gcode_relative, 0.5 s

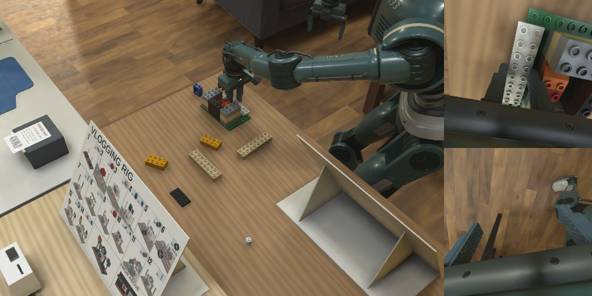R 308 -357 83, 0 -1 -100, -99 16 0, 110. L 543 62 30, 0 0 -100, 55 83 0, 30. Base. Camera 204 1268 1144, 21 -65 -73, -95 -30 0

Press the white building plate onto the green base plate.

T2 G91 G1 X-13.1 Y-20.4 Z6.0 A0.0 B0.0 C0.0 S6.5
